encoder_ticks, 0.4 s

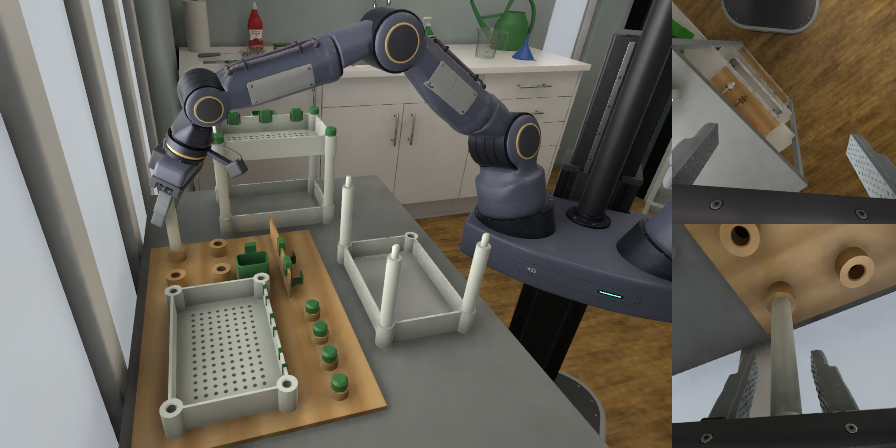R joints 29 43 -18 49 -16 55 31, 532 -671 109, 17 -38 -91, 91 40 0, 45. L joints -37 11 -2 91 -16 89 37, 366 90 292, 0 0 -100, 0 100 0, 110. Torso joints 503. Base. Camera 991 -99 506, -76 -39 -52, -48 88 4
2376,2535,1846,2608,1868,2669,2405,45,1627,2179,2022,3081,1867,3066,2464,110,503,0,0,2048

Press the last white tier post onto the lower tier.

2376,2536,1846,2608,1868,2668,2405,5,1627,2179,2022,3081,1867,3066,2464,110,503,0,0,2048
